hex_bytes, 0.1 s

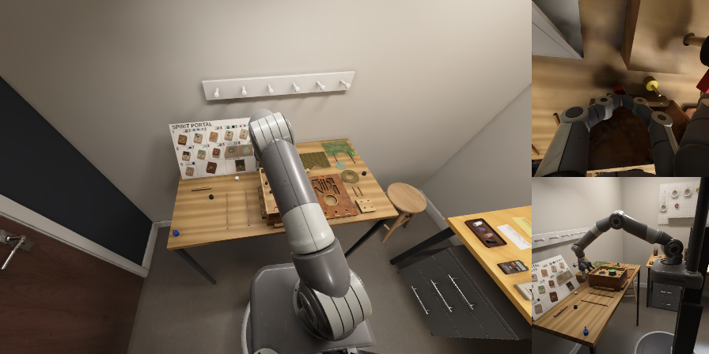R 16 773 675, 15 98 -14, 97 -12 22, 0, tips 0 -12 175, 30 126 156, 0 9 177, -30 127 155. Base. Head -5 50. Camera 823, 0 77 64, 100 0 0

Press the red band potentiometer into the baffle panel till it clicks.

7F380E7B1800800800FFF800800800800800800800800800800800800800800800800800
